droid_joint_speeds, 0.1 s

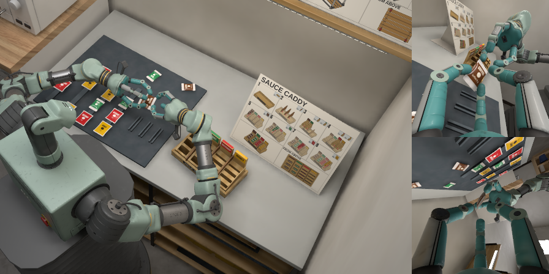R joints 53 19 -48 100 -116 74 93, 499 99 200, 3 89 -46, -58 39 71, 29, tips 0 -23 147, 20 11 147, -19 11 147. L joints 21 53 -28 106 -64 49 -117, 488 167 177, 35 -93 -10, -47 -27 84, 38, tips 0 26 147, 24 -13 147, -25 -13 147. Torso joints 346. Base. Camera -181 -671 1575, 43 34 -84, 71 -70 9

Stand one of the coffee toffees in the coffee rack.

[-0.08, -0.09, -0.01, -0.05, 0.01, -0.10, -0.07, 0.79, 0.000, 0.000, 0.000, 0.000, 0.000, 0.000, 0.000, 0.000, 0.000, 0.00, 0.00, 0.00, 0.00, 0.00, 0.00, 0.00, 0.84, 0.000, 0.000, 0.000, 0.000, 0.000, 0.000, 0.000, 0.000, 0.000, 0.000, 0.000, 0.000, 0.00]
